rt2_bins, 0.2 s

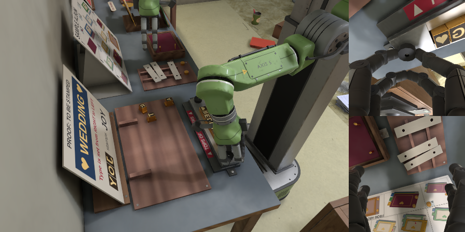R 460 -256 149, -1 0 -100, 42 91 0, 126, tips 18 -74 147, 18 74 147, -18 74 147, -18 -74 147. L 419 264 41, -27 21 -94, -63 -77 0, 19, tips 19 17 145, 18 -18 145, -18 -4 140, -18 6 140. Base. Camera 756 567 633, -30 -62 -72, -91 42 1

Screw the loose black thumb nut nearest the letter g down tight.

0 128 128 128 128 128 128 0 128 128 128 128 128 128 128 128 128 128 128 128 129 129 128 128 128 95 246 128 127 127 128 129 127 128 129 127 128 127 128 128 128 128
